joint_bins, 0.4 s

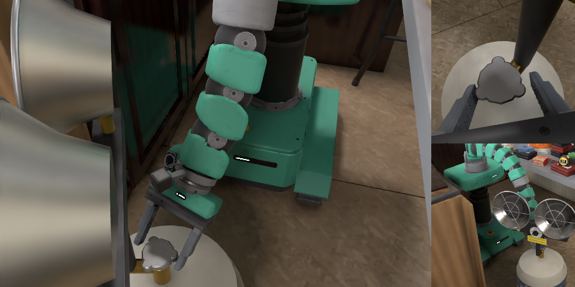R joints 32 26 -27 17 -88 6 -61, 761 -83 462, 60 -27 -76, -26 -96 13, 70. Torso joints 97. Camera 1084 93 1067, -69 -18 -71, -26 97 1

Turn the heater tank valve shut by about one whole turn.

159 129 113 125 108 123 125 101 128
